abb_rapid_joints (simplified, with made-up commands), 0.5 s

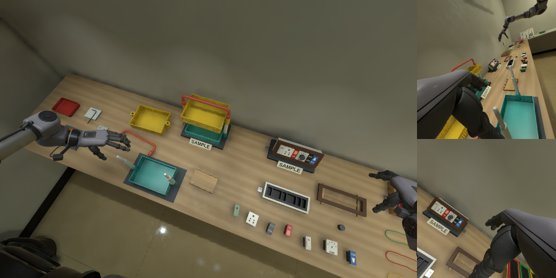R joints -4 57 111 46 -63 20, 482 -484 324, 0 0 -100, 100 0 0, 96, tips 15 -12 123, 26 105 124, 5 106 125, -16 106 122, -40 102 103. L joints -26 76 86 142 -61 -85, 313 472 241, -6 -39 -92, -60 75 -28, 96, tips 15 12 123, 26 -106 124, 5 -106 126, -16 -106 122, -39 -101 104. Torso joints 646. Base. Head 20 66. Camera 216 20 936, 38 14 -91, 34 -94 0
T_ROB_R: MoveAbsJ [-3.6,57.0,111.3,45.8,-62.7,20.0], v10, fine, tool0;
T_ROB_R: g_MoveTo 96.0;
T_ROB_R: Set_thumb [15.0,-12.1,123.1];
T_ROB_R: Set_index [25.9,105.4,124.4];
T_ROB_R: Set_middle [5.0,106.3,125.3];
T_ROB_R: Set_ring [-16.1,106.2,121.7];
T_ROB_R: Set_little [-39.7,102.0,103.2];
T_ROB_L: MoveAbsJ [-25.8,76.0,85.6,141.9,-61.3,-84.7], v10, fine, tool0;
T_ROB_L: g_MoveTo 96.0;
T_ROB_L: Set_thumb [15.4,11.9,122.8];
T_ROB_L: Set_index [25.9,-105.6,124.4];
T_ROB_L: Set_middle [5.0,-106.4,125.6];
T_ROB_L: Set_ring [-16.1,-106.5,122.1];
T_ROB_L: Set_little [-39.4,-100.8,103.9];
Set_torso [646.3];
Set_base [0.0,0.0,0.0];
Set_head [20.1,66.0];

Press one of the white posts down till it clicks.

T_ROB_R: MoveAbsJ [-3.6,57.0,111.3,45.7,-62.7,20.0], v10, fine, tool0;
T_ROB_L: MoveAbsJ [-31.6,70.4,90.6,142.3,-51.2,-102.4], v150, fine, tool0;
T_ROB_L: Set_thumb [15.6,11.6,123.0];
T_ROB_L: Set_index [25.9,-104.8,124.6];
T_ROB_L: Set_middle [5.0,-106.1,125.7];
T_ROB_L: Set_ring [-16.4,-106.4,122.1];
T_ROB_L: Set_little [-40.1,-101.5,103.0];
